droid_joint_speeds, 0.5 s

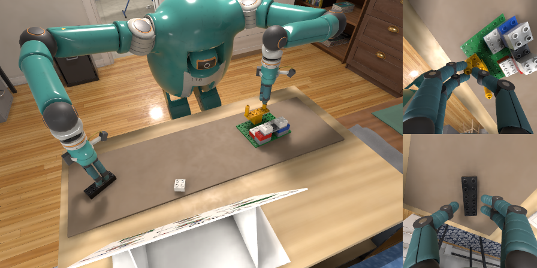R joints 92 105 -77 94 104 -75 -17, 459 -518 843, 0 0 -100, 89 46 0, 40, tips 0 -29 145, 12 28 146, -12 28 146. L joints 105 58 -62 119 -83 99 49, 417 112 884, -5 4 -100, 81 -59 -6, 3, tips 0 10 145, 12 -13 146, -12 -7 145. Torso joints 377. Base. Camera 1004 -380 1436, -67 26 -70, 41 91 -5

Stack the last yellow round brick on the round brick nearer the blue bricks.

[0.00, 0.00, 0.00, 0.00, 0.00, 0.00, 0.00, 0.68, 0.000, 0.000, 0.000, 0.000, 0.000, 0.000, 0.000, 0.000, 0.000, -0.02, -0.03, 0.02, 0.03, -0.06, 0.05, -0.75, 1.00, 0.000, 0.000, 0.000, 0.000, 0.000, 0.000, 0.000, 0.000, 0.000, 0.000, 0.000, 0.000, 0.000]
